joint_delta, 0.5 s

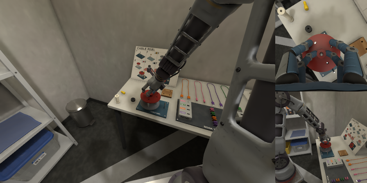R joints 5 12 131 44 19 16, 794 18 119, 40 20 -89, 48 -88 2, 43, tips 18 -29 146, 18 30 146, -18 19 148, -18 -18 147. Torso joints 331. Base. Head -10 39. Camera 321 175 514, 77 -14 -63, -17 -98 0

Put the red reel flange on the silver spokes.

R500502501506498493499t500500500i500500500m500494496r500505498 B500500500
